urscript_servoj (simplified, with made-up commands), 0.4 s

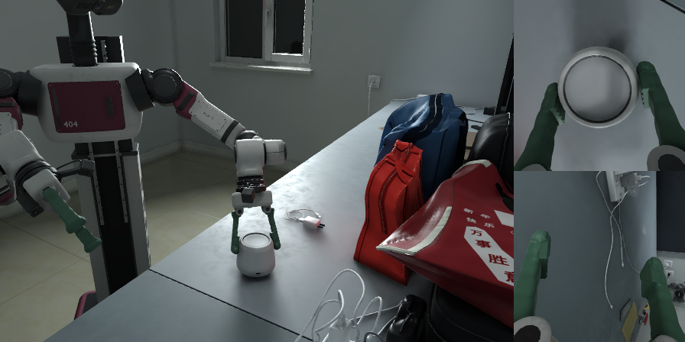R joints 49 0 80 -150 73 -84, 609 48 948, 61 57 -54, 67 -2 74, 100. L joints 20 52 88 -129 82 2, 499 376 811, 43 -2 -90, -3 -100 0, 79. Torso joints 664. Camera 1240 195 1291, -90 22 -36, 24 97 1
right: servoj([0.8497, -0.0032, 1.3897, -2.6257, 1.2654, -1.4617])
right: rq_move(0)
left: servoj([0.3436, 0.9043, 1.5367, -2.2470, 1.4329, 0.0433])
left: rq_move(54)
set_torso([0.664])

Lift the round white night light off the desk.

right: servoj([0.8492, -0.0036, 1.3905, -2.6261, 1.2650, -1.4622])
left: servoj([0.4065, 0.9818, 1.5840, -2.1756, 1.5221, 0.0981])
left: rq_move(77)
